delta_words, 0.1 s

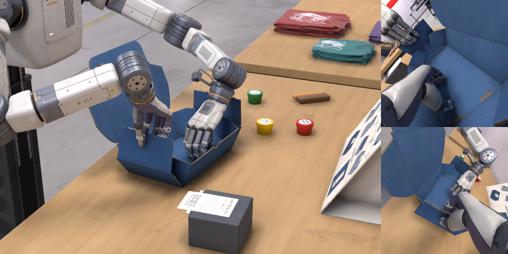R -113 649 1375, -14 99 -6, 51 12 85, 0, tips 15 38 124, 23 50 125, 4 50 125, -12 50 122, -27 51 110. L 24 753 1538, 0 100 -1, 65 1 76, 53, tips 16 -12 124, 21 -80 126, 4 -81 125, -13 -80 121, -27 -83 109. Base. Camera 1571, 0 41 91, 100 0 0

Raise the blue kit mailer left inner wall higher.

R right 20 up 2 away 27 tipnear 6 cw 2 tipleft 9 open 1t503528486i497488494m500493496r501496498l500498499 L down 19 away 2 tipleft 1 close 15t497493500i501499500m500500501r500500500l500500500 B500500500
